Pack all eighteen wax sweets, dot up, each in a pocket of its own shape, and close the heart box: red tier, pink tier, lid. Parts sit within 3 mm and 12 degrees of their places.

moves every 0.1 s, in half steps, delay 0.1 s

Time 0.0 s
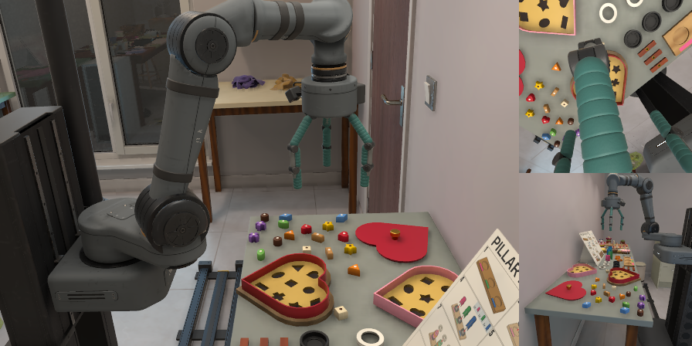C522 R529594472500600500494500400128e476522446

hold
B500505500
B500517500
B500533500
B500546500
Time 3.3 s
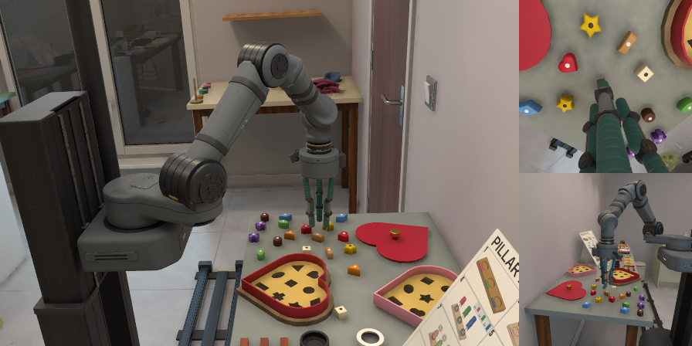C522 R531659545499600499485499401027e501546513

R501528501e505514506
hold
hold
hold
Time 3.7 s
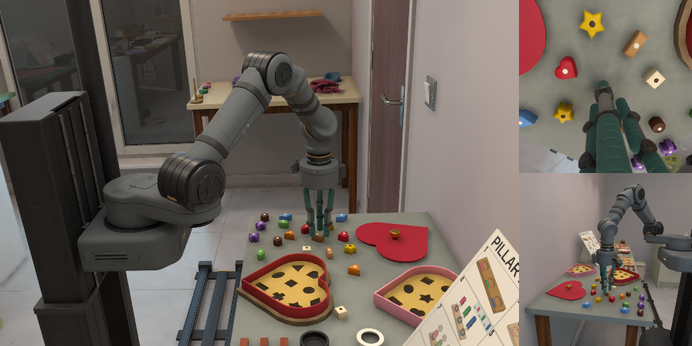C522 R531662545500600500485500401027e502548514

hold
hold
R501512499
R501522499
R501520499
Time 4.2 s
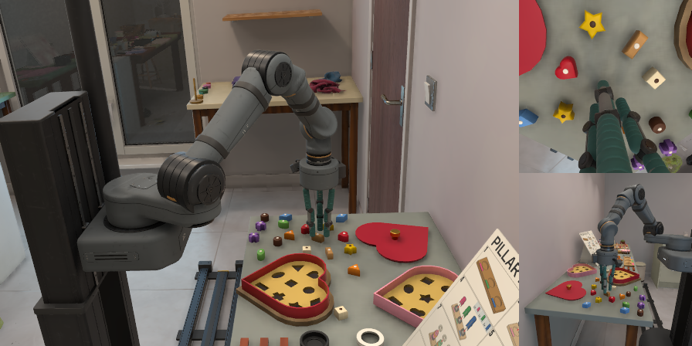C522 R531664545500600500485500401027e502550515

R501514501500500500487
hold
hold
R500500500500502500500
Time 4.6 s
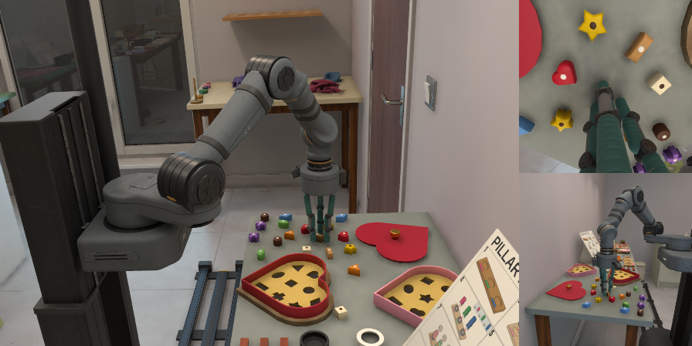C522 R532666545500600500485500401021e503551515

R499496499
R497480497
R492462488500502500496
R476456465500504500500
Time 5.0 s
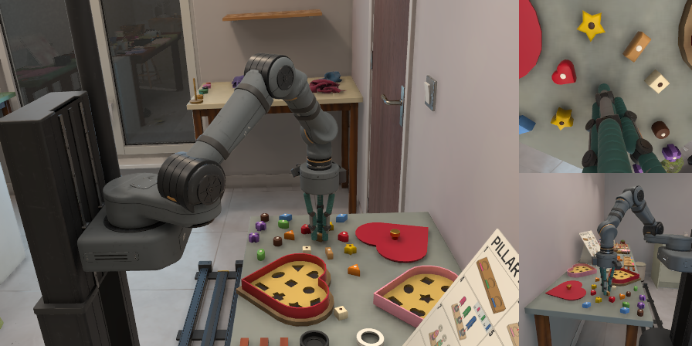C522 R531663544500600500484500401018e501548513

R459460439500506500500
R450470426500506500500
R446478422499506501500
R445484420499506501500
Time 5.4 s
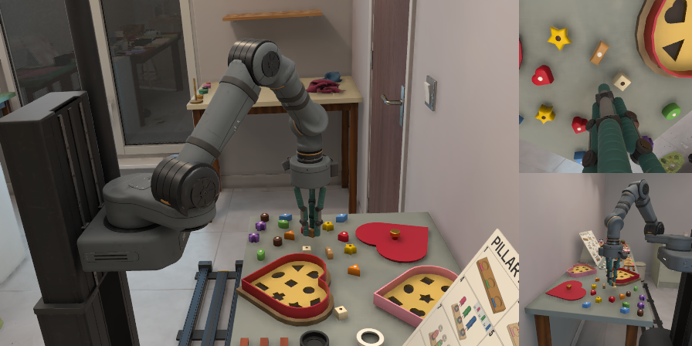C522 R522655531501600500480501402018e492538501

R445488418500506503500
R443492416500506503500
R445494418499506501500
R445498420499506501500
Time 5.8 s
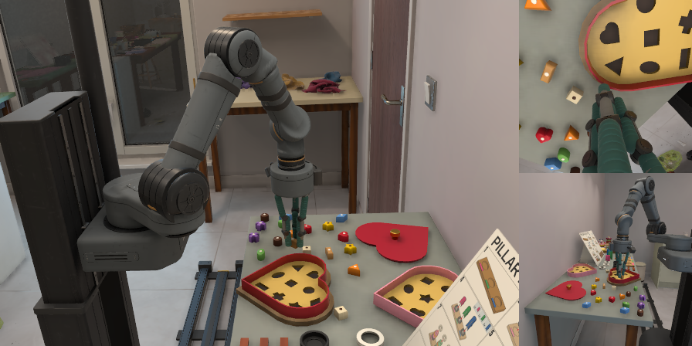C522 R511653515501600501476501403018e484533491

R445500420499508501500
R447506421499508501500
R450510426499506501500e463498458
R461516444e466508466
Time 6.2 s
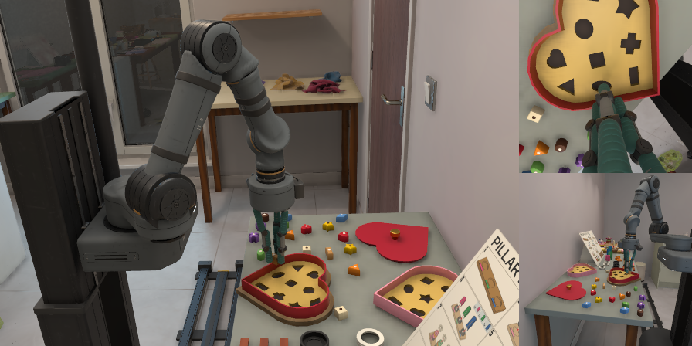C522 R498654495501600500470501405018e473528477

R474520464500502503500e485510481
R489514483e499510493
hold
hold
